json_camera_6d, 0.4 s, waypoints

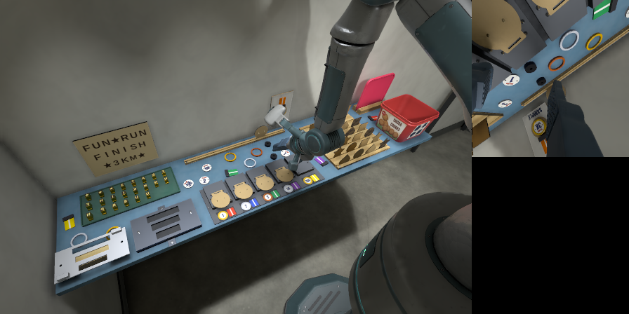R 149 -32 891, -33 6 94, -77 -59 -24, 72. Base. Camera 733, 0 -68 -73
{"arm": {"position": [0.149, -0.032, 0.891], "rotation": [-0.536, 0.808, -0.244, -0.775, -0.586, -0.238], "gripper": 0.072}, "base": [0.000, 0.000, 0.000]}

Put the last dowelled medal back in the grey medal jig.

{"arm": {"position": [0.149, -0.072, 0.929], "rotation": [-0.952, 0.136, -0.275, -0.126, -0.991, -0.053], "gripper": 0.072}, "base": [0.000, 0.000, 0.000]}
